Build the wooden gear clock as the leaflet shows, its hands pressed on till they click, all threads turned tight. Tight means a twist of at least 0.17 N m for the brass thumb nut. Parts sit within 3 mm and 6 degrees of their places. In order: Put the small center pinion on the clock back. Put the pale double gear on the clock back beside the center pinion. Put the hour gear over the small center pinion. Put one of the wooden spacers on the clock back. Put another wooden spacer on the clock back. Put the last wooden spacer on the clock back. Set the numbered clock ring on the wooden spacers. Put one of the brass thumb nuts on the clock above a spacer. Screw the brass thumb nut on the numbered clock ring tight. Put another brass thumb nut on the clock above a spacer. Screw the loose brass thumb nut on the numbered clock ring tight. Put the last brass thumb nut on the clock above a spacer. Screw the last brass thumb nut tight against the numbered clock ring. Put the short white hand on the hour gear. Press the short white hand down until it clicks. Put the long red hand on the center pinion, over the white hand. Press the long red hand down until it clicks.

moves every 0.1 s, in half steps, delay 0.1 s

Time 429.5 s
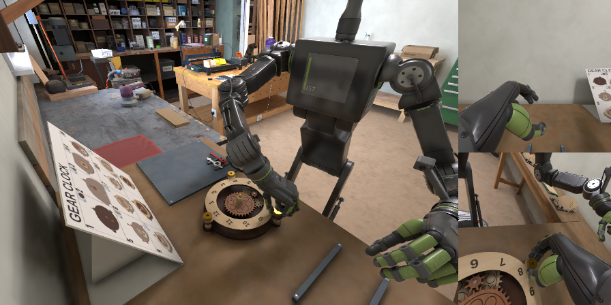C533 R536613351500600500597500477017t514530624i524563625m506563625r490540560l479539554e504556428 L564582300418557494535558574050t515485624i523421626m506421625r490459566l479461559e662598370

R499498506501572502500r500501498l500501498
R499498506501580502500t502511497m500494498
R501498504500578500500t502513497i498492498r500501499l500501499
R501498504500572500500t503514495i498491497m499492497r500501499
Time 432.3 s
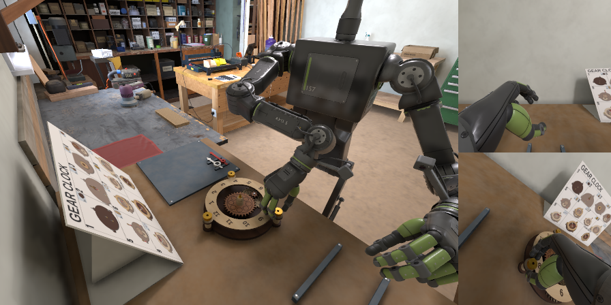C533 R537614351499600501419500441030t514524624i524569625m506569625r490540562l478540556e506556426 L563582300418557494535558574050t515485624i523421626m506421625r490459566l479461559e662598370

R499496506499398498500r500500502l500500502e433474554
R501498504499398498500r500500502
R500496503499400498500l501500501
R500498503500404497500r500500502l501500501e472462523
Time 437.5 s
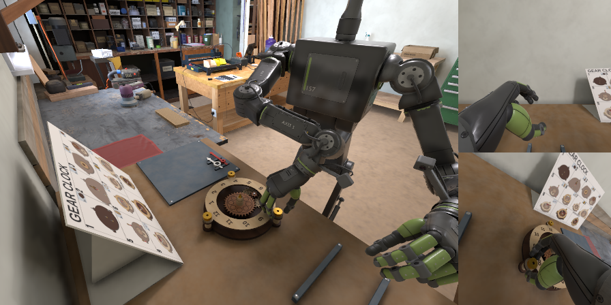C533 R537613350499600500406499466031t515524624i524570625m506570626r490540561l478539555e513557421 L564582300418557494535558574050t515485624i523421626m506421625r490459566l479461559e662598370

R499498506500404497500r500501503l500500503e427478549
R499498506500400497500r500500502
R499498506499398498500r500500502l500500502e436476555
R500498503499398498500
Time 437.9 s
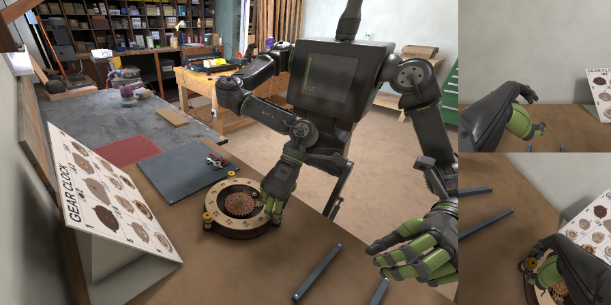C533 R537614351499600501451500413031t515524624i524570625m506570625r490540565l478539558e498553432 L563582300418557494535558574050t515485624i523421626m506421625r490459566l479461559e662598370

R500498503500400497500e462470536
R500498503500410497500e474460522
R497496502499424498500
R496496501499432498500
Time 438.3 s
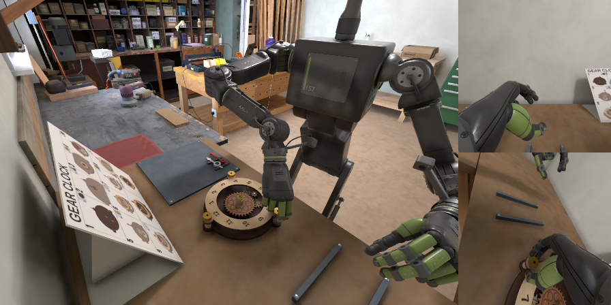C533 R537614352499600501518501402031t515524624i524570625m506570625r490541566l478539560e492546438 L563582300418557494535558574050t515485624i523421626m506421625r490459566l479461559e662598370

R497496500499436498500
R497496500499436498500
R501496502499434498500
R501496502499430498500m500499500e529550481
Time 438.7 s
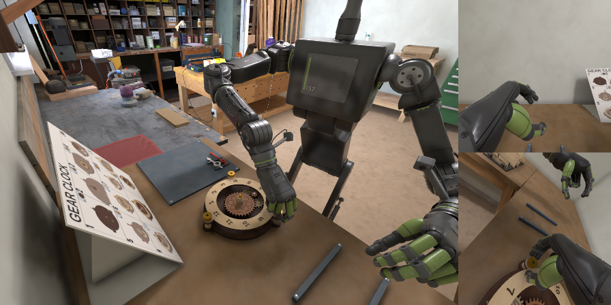C533 R536614351499600501561501421031t515524624i524570625m506570625r490541566l478539560e493550437 L563582300418557494535558574050t515485624i523421626m506421625r490459566l479461559e662598370

R500498503500424500500t500505500i500497500m500497499r500500499l501500499
R500498503500420500500t500504500i500495500m500495500r500499500l501500500
R501496502497428500500i500495500m500495500
R501498502497444500500t500503500i500495500m500496500
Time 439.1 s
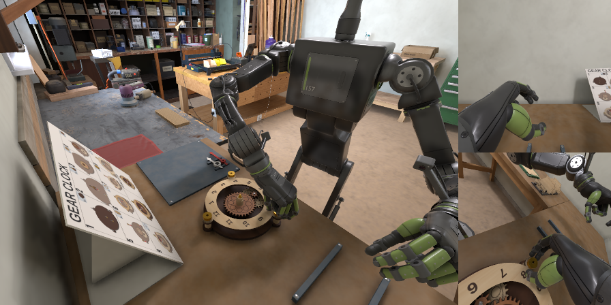C533 R536613351500600501593500465024t515527624i524566625m506566625r490540566l479539559e503556428 L563582300418557494535558574050t515485624i523421626m506421625r490459566l479461559e662598370

R500498503500468500500i500495500m500495500
R498498504500486500500t499500500i500499500m501500500
R497498502498498501500t500505499i499498499m500498499r500501499l500500499
R498498504500504503500t501512497i499495498m500495497r500500497l500500497
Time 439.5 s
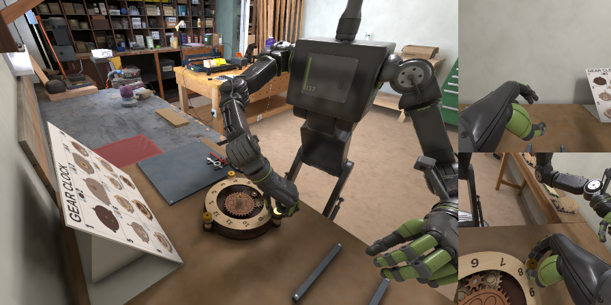C533 R536613351500600500599500485021t515528624i524564626m506564626r490540566l479539559e507556425 L564582300418557494535558574050t515485624i523421626m506421625r490459566l479461559e662598370

Rt501516495i499492497m499492496
Rt501514496r500500497l501500497
Rt501514496i499491498m500491497r500500497
Rr500500497l501501498
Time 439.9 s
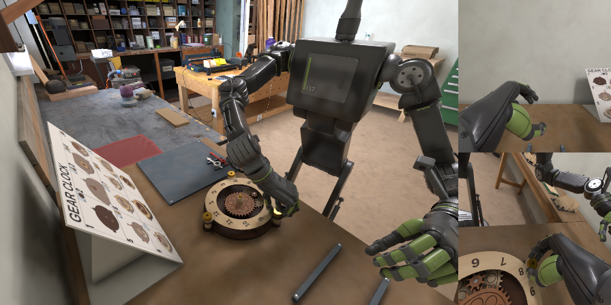C533 R536614351499600500599501483017t516531624i524562625m506564625r490540562l479540556e506556425 L563582300418557494535558574050t515485624i523421626m506421625r490459566l479461559e662598370

R500496503500504500500r500500497l500500498
R500496503500522500500r500500497l500500498
R498498504500546500500
R498498504500568500500r500501498l500501498e448496548
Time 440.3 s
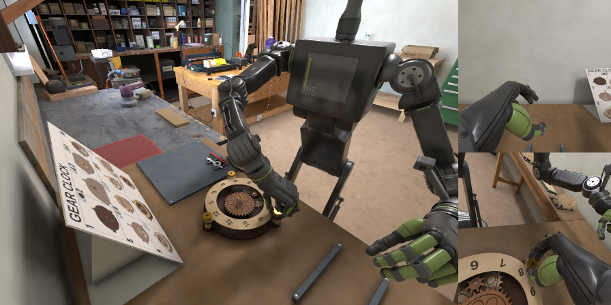C533 R536614351499600501596501472017t515530624i524561625m506563625r490540559l479540553e502556429 L564582300418557494535558574050t515485624i523421626m506421625r490459566l479461559e662598370

R499498506500580500500
R499498506498578501500
R501498504498572501500r499501499l500501499e469466528
R501498504500570500500
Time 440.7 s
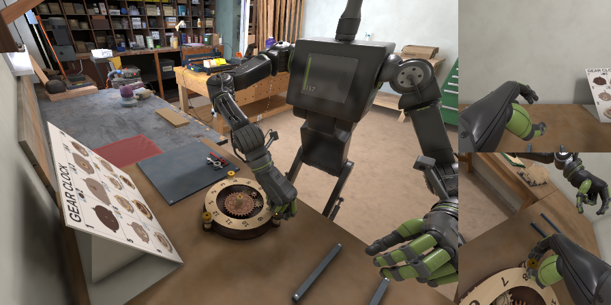C533 R536613351499600500567501426017t515530624i524561625m507564625r490540557l479541552e493551437 L563582300418557494535558574050t515485624i523421626m506421625r490459566l479461559e662598370

R502500506500570500500e490496513
R502500506500570500500t503515495r500502499e501538512
R501500504500572500500e511552504
R500498503501580502500
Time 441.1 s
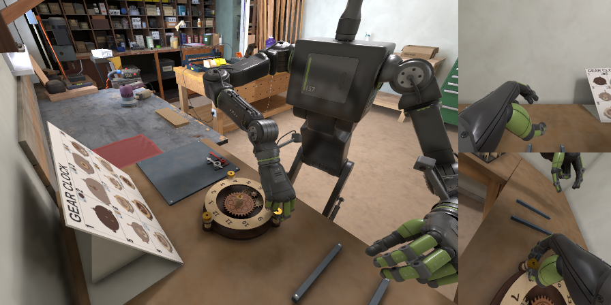C533 R536613351500600500523500403017t515531624i524561625m507564625r490542556l478542551e492555440 L563582300418557494535558574050t515485624i523421626m506421625r490459566l479461559e662598370

R501498502501592502500
R501498502500598503500
R501498502500602503500
R501498502501604502500e570520440
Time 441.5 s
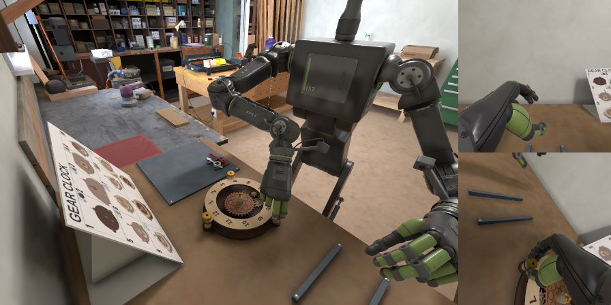C533 R537613351500600500457500409017t516531624i524561625m507564625r490543556l478542551e501562433 L563582300418557494535558574050t515485624i523421626m506421625r490459566l479461559e662598370

R501498502501604502500
R501498502501600502500e579500439
R501498502501592502500e573482444
R502498503501576502500e562476452
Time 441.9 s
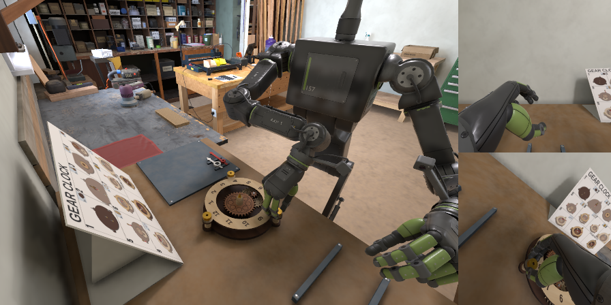C533 R536614351500600500408500462017t516531624i524561625m506563625r490543556l478542551e516562421 L563582300418557494535558574050t515485624i523421626m506421625r490459566l479461559e662598370

R502498503501560502500t502512497i498495498m499492497e551478465
R502498503501538502500t501504499i499498499m500497499
R502498503500518500500t500499500i500501500m500501500
R502498503502504499500t500497500i501503500m500503500
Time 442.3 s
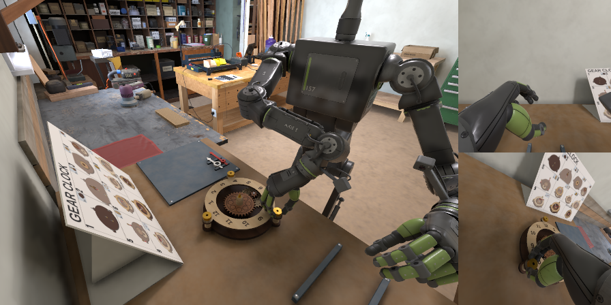C533 R536614350499600500400499498018t516530624i524562625m506564626r490543556l478542551e523559416 L563582300418557494535558574050t515485624i523421626m506421625r490459566l479461559e662598370

R502498503502494499500t500495500i500504500m500504500
R502498503500476500500t500494501i500508500m500505500r500498503l500500502
R501498504500456500500t500497501r500498506l500499504
R496498505500436500500t499499500i500503500m500501500r500498506l501498506e445486526
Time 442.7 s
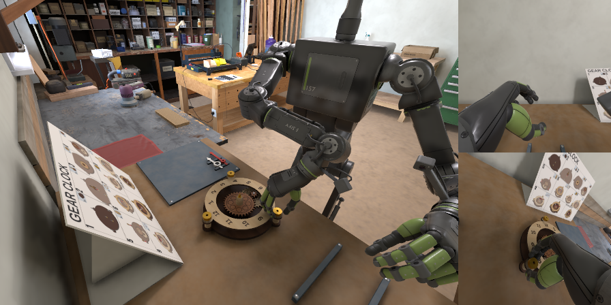C533 R537614350500600500401500487030t516524624i524569625m506570626r490541558l478542552e519559418 L564582300418557494535558574050t515485624i523421626m506421625r490459566l479461559e662598370

R496498505499420498500r500500502l500499503
R499498506499408498500r500500502l500500502
R499498506500402500500r500500502l500500502e428480551
R499498506500398500500t500499500r500499503
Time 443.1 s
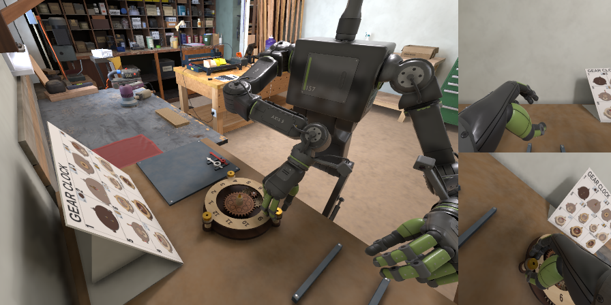C533 R537614351499600500426500433030t515524624i524570625m506570625r490540563l478540557e504555427 L563582300418557494535558574050t515485624i523421626m506421625r490459566l479461559e662598370

R500498503500398497500r500500502e439474552
R500498503500400497500r500500502l500500501
R498496504500400497500t500502500i500498500m500498500l501499501e465464531
R498496504499414498500t500503500i499498500m500498499e477452517
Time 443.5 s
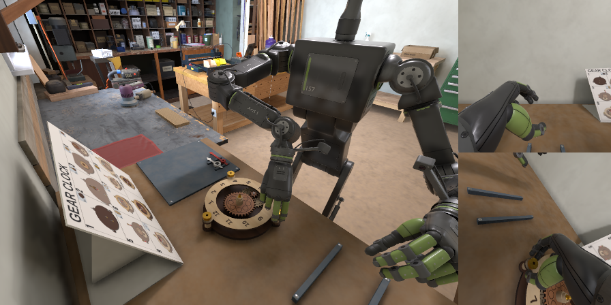C533 R537614351499600501492501400031t515524624i524570625m506570626r490540566l478540559e493549437 L563582300418557494535558574050t515485624i523421626m506421625r490459566l479461559e662598370

R496496501499428498500t500501500m500499500
R497498500499436498500t500503500i500498500m500498500
R499496498499442498500t500503500i500495500m500496500
R498496501499450498500t500504500i500495500m500495500
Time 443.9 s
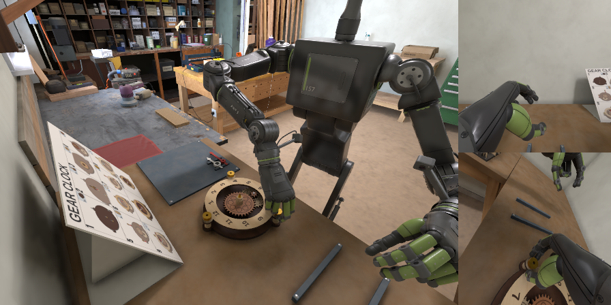C533 R536614351499600501544501410025t515527624i524567625m506567625r490540566l479539559e492546437 L564582300418557494535558574050t515485624i523421626m506421625r490459566l479461559e662598370

R501496504499466498500t500503500i500495500m500495500
R501498504500484500500t500498500i500495500m500495500
Rt500505499i500497499m500498499
R501498504500502500500t501512497i499495498m500495497r500500497l500500498e502492493
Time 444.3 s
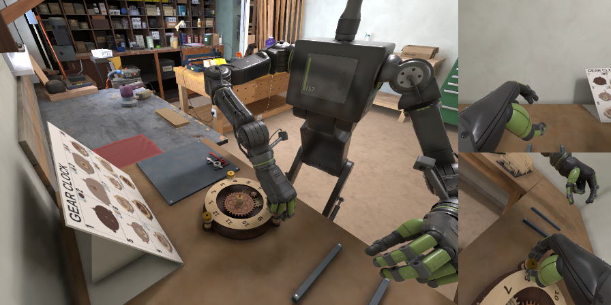C533 R536613351500600500561501421020t515527624i524563626m506563626r490540566l479539559e493548437 L563582300418557494535558574050t515485624i523421626m506421625r490459566l479461559e662598370

R501498504500504500500t501518495i499494497m500493496e500490497
Rr500500497l501500497e502500499
R500498503i499493498m500492497r500500497
Rr500500497l501501498
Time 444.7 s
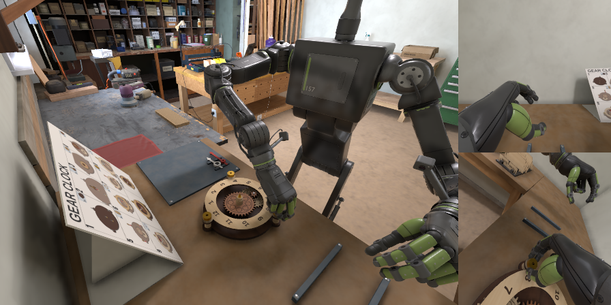C533 R536614351500600501560501420017t515530624i524562625m506563625r490540563l479539557e493547437 L563582300418557494535558574050t515485624i523421626m506421625r490459566l479461559e662598370

R500498503500502500500t502519494i498491498m499490496r500500497l500500498
R500498503500510500500t502521493i498490497m499489496r500500497l500500498
R500498503500518500500l500500498
R500498503498522501500t501515496i499494498m500492497r500501498l500501498
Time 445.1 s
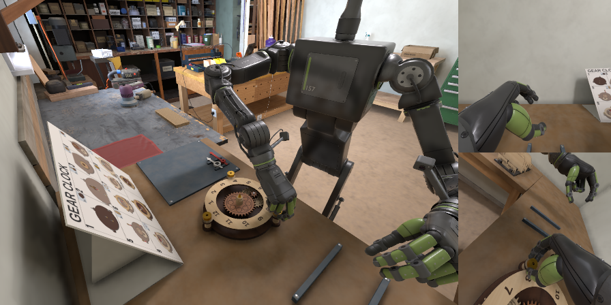C533 R536614351500600501556501417017t515530624i524561625m506563625r490540559l479539554e492546437 L563582300418557494535558574050t515485624i523421626m506421625r490459566l479461559e662598370

R500498503498524501500r500501498l500501498
R500498503500524500500e501478494
R500498503500524500500t502515495r499501499l500501499
R500498503500524500500
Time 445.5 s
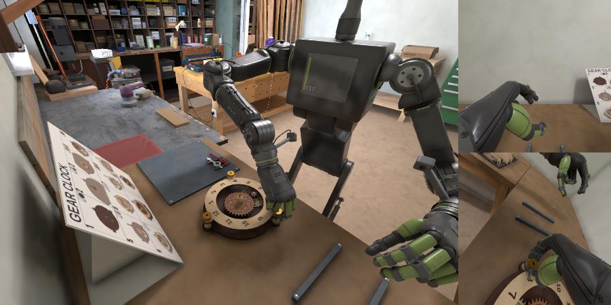C533 R536613351500600500541500409017t515530624i524561625m506563625r490541557l479541552e492542437 L563582300418557494535558574050t515485624i523421626m506421625r490459566l479461559e662598370

R498498501500524500500
R500498503500524500500r500502499
R500498503500524500500
R500498503500524500500
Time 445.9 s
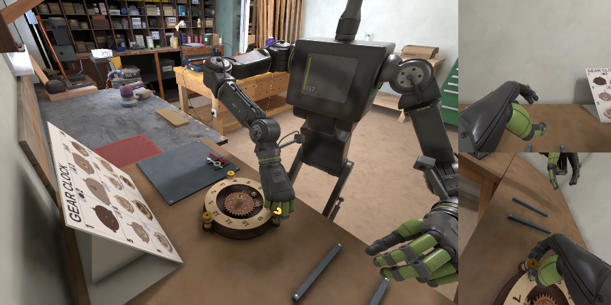C533 R536613351500600500524500403017t515530624i524561625m506563625r490542556l478541551e492542436 L563582300418557494535558574050t515485624i523421626m506421625r490459566l479461559e662598370

R500498503500524500500
R500498503500518500500
R498498504500510500500
R498498504500508500500t503516495m500491496
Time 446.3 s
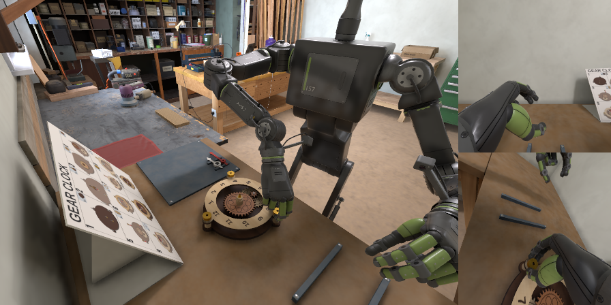C533 R536613351500600500510500401017t515530624i524561625m506563625r490543556l478541551e492543436 L563582300418557494535558574050t515485624i523421626m506421625r490459566l479461559e662598370

R497498502500508500500t503518495i498492498m500490496
R500498503498508501500t504520493i498491497m499488495
R500498503498508501500t503521493i498490497
hold
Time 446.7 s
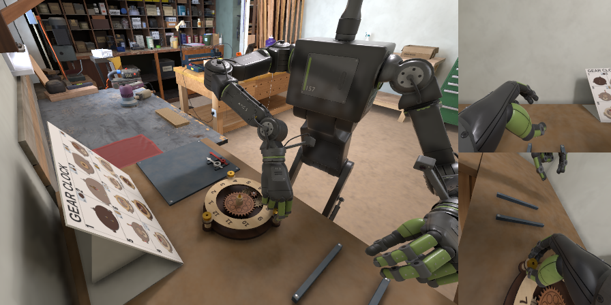C533 R536613351500600500505500400016t516531624i524561625m506563625r490543556l478541551e493544436 L564582300418557494535558574050t515485624i523421626m506421625r490459566l479461559e662598370

hold
R498498504501508502500t503523491i498490496m500487494
R498498504501516502500t503524491i498489496
R500498503502520499500t503524491
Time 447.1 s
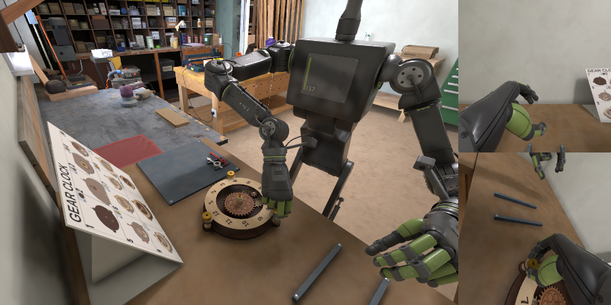C533 R536613351499600500500500400016t516531624i524561625m506563625r490543556l478541551e493544435 L563582300418557494535558574050t515485624i523421626m506421625r490459566l479461559e662598370

R500498503500520500500m500486494
R500498503500518500500
R500498503500518500500
R500498503500520500500
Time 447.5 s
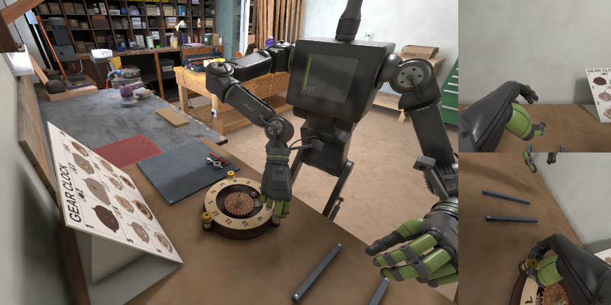C533 R536613351500600501486501401016t515531624i525561625m506563625r490543556l478541551e494545434 L563582300418557494535558574050t515485624i523421626m506421625r490459566l479461559e662598370

R500498503498520501500
R500498503500518500500e510498487
R500498503500518500500
R500498503500512500500
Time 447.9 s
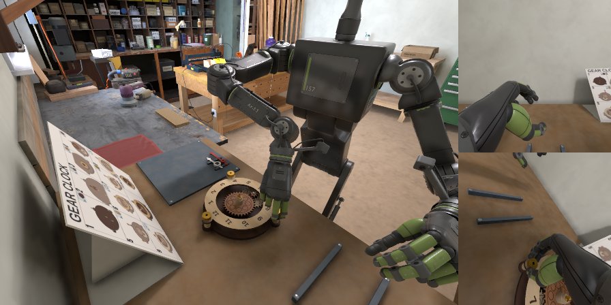C533 R536613351500600500472500404016t515531624i525561625m506563625r490543556l478541551e496546432 L563582300418557494535558574050t515485624i523421626m506421625r490459566l479461559e662598370

hold
hold
R500498503500508500500
R500498503500516500500
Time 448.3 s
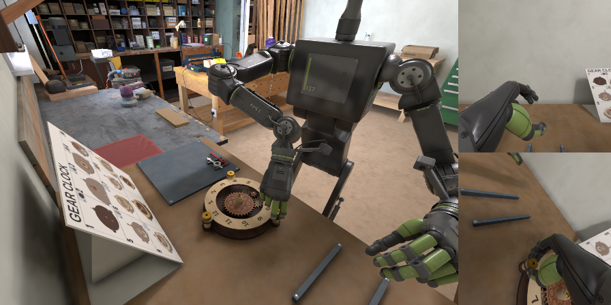C533 R536613351500600500468500405016t514531624i525561625m506563625r490543556l478541551e496546432 L563582300418557494535558574050t515485624i523421626m506421625r490459566l479461559e662598370

R500498503500518500500t506524491i497489496
R498498504500518500500
R498498504500520500500
R498498504500520500500
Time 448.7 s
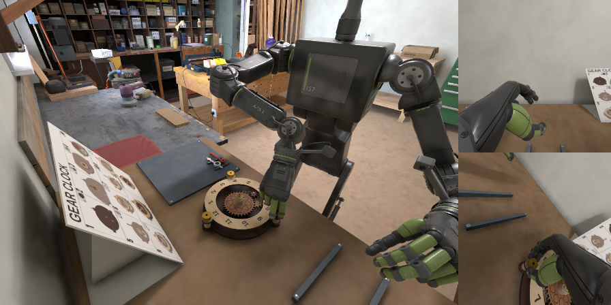C533 R536613351500600500456500410016t515531624i525561625m506563625r490543556l478541551e498547430 L563582300418557494535558574050t515485624i523421626m506421625r490459566l479461559e662598370

R500498503501520502500
R501498504501520502500
R499498506500520500500
R498498504500518500500
